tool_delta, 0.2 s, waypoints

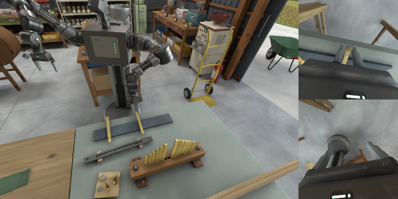R -697 499 842, 0 100 0, -100 0 9, 110. L -83 735 681, 9 95 -29, 95 0 30, 26. Base. Camera 769, 2 67 74, 100 -3 0

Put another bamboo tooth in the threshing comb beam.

R500500500 L503501511500500500474 B500500500
